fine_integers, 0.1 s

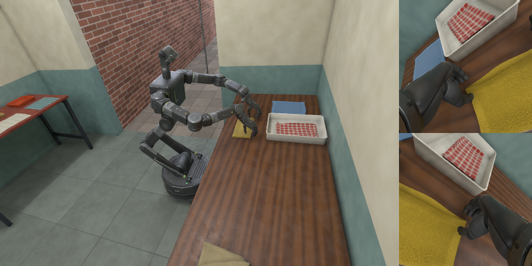R 650 -112 36, -12 5 -99, 99 -1 -12, 38, tips 15 21 124, 21 74 125, 4 73 125, -12 74 122, -28 76 109. L 650 108 36, -12 -5 -99, -99 0 12, 39, tips 15 -20 124, 21 -74 125, 4 -74 125, -12 -75 121, -28 -76 110. Base. Camera 818 -1388 986, -33 75 -58, 94 31 -13
65027,-11171,3606,-21481,-21240,762,3762,1466,2075,12434,2096,7359,12521,368,7316,12535,-1240,7417,12194,-2796,7607,10926,65010,10772,3617,21393,-21322,-729,3855,1492,-2033,12399,2114,-7362,12521,373,-7414,12509,-1243,-7468,12137,-2761,-7615,10951,0,0,0

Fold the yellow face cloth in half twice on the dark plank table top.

64863,-11170,4973,-21561,-21329,587,4293,1466,1875,12434,2096,7559,12521,367,7516,12535,-1240,7617,12194,-2796,7807,10926,64960,10769,4982,21515,-21458,-462,4382,1496,-1675,12399,2114,-7562,12521,373,-7614,12509,-1243,-7668,12137,-2758,-7972,10949,-2,-2,0
